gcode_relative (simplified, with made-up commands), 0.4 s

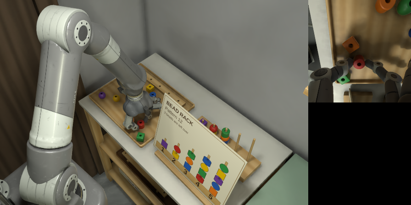R 502 127 35, 5 -1 -100, 99 -11 5, 28, tips 0 -28 175, 30 124 158, 0 23 178, -30 124 157. Base. Camera -20 -485 1116, 45 45 -77, 67 -74 -5

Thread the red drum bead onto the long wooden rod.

G91 G1 X0.2 Y0.2 Z10.3 A0.0 B0.0 C0.0 S9.9
M100 (thumb) 0.0 4.2 -1.7
M100 (index) 0.0 -3.8 3.3
M100 (middle) 0.0 -7.6 -3.4
M100 (ring) 0.0 -2.3 2.5
